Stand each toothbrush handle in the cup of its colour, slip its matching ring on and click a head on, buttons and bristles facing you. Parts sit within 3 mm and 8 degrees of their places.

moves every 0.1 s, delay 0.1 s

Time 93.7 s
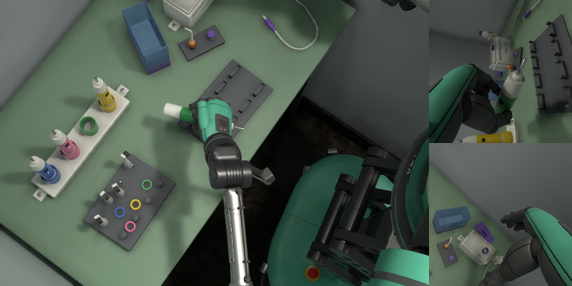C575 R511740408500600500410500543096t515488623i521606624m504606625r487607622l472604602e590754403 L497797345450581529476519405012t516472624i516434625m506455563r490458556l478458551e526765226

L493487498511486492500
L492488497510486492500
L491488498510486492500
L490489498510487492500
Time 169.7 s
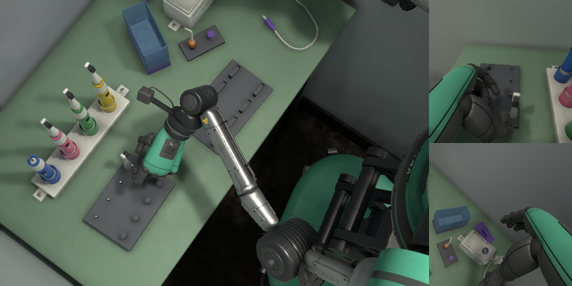C575 R511740408500600500410500543096t515488623i521606624m504606625r487607622l472604602e590754403 L464810325444583508514500599014t518474607i517433608m506457574r490460566l478460559e541780276

L495513501e495494504
L495505500
L499502500
hold
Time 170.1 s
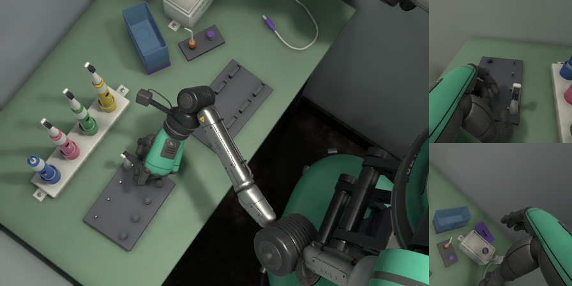C575 R510740408500600500410500543096t515488623i521606624m504606625r487607622l472604602e590754403 L463815325444583505510500599014t518474607i517433608m506457574r490460566l478460559e540778278

hold
L496502500
L491505501500499500500e494492504
L488507502e491488505
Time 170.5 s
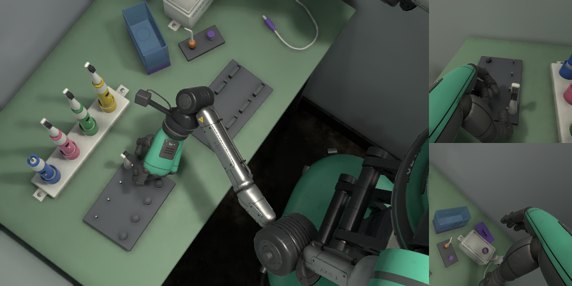C575 R511740408500600500410500543096t515488623i521606624m504606625r487607622l472604602e590754403 L462816325444583505510500600014t518474607i517433608m506457574r490460566l478460559e539777278

L488508501e492488505
L490507501e494490504
L493505501e496492503
L496503500e498496501
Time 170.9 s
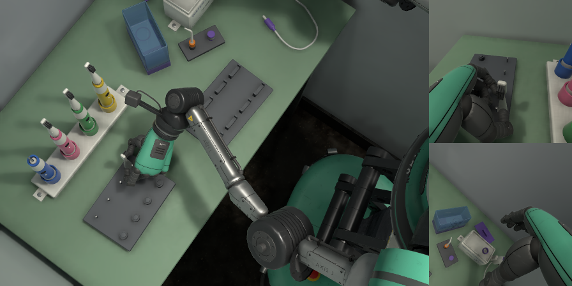C575 R511740408500600500410500543096t515488623i521606624m504606625r487607622l472604602e590754403 L458820325444583505509500600014t518474607i517433608m506457574r490460566l478460559e536772281

Le500499500
hold
hold
Lt500497500i500503500
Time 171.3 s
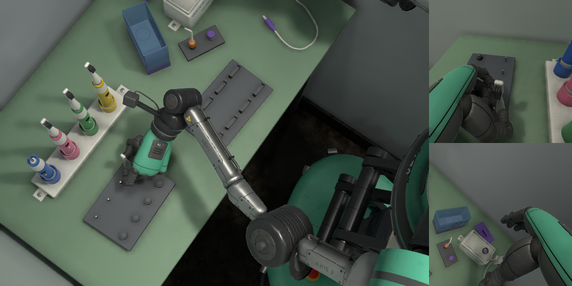C575 R511740408500600500410500543096t515488623i521606624m504606625r487607622l472604602e590754403 L457820326444583505509500600014t518474607i517433608m506457574r490460566l478460559e536771281

Lt500495500i500505500
Li501505500
Lt500497500i501505500
Lt500498500i501505500
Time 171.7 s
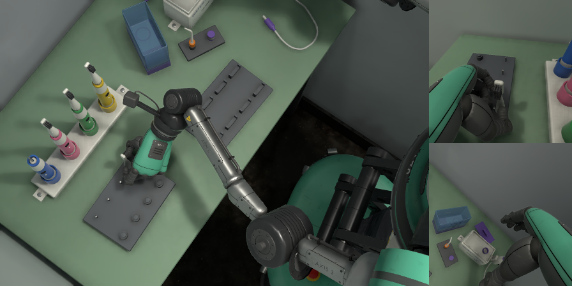C575 R511740408500600500410500543096t515488623i521606624m504606625r487607622l472604602e590754403 L457820326444583505509500600008t518470607i518437608m506457574r490460566l478460559e536771281

Li500505500
Lt500498500i500505500
Lt500497500i500505500
Lt500496500i501505500
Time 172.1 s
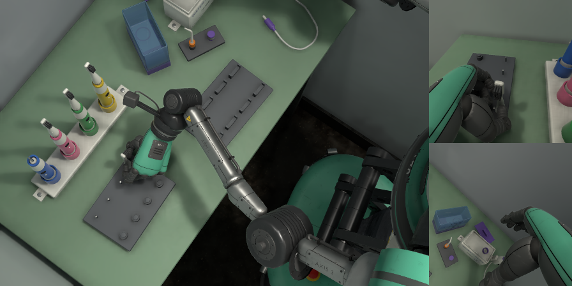C575 R511740408500600500410500543096t515488623i521606624m504606625r487607622l472604602e590754403 L457820325444583505509500600003t518467607i518443608m506457574r490460566l478460559e536771281

Lt500499498i500502498
Lt500496497i501505496m500500498r500499498l501500499
Lt501493495i502507494m500500497r500500497l501500497
L500499500m500500497
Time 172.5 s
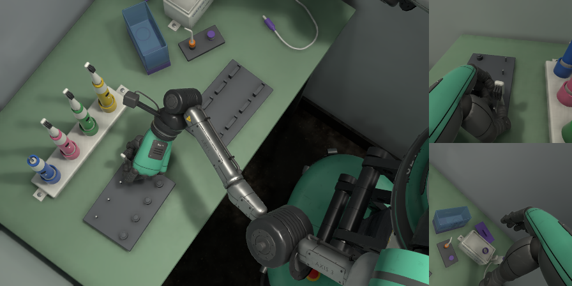C575 R511740408500600500410500543096t515488623i521606624m504606625r487607622l472604602e590754403 L457820325444583505509500600002t518467607i518443608m506457573r490460565l479460559e536771281

L500492500t501492496i502509495m500500497r500500497
L499485500501501500500m500500497r500500497l501500498
L493478498500504500500m500500497l501500498
L487474495500508500500i500509495m500500497r500500497l500500498
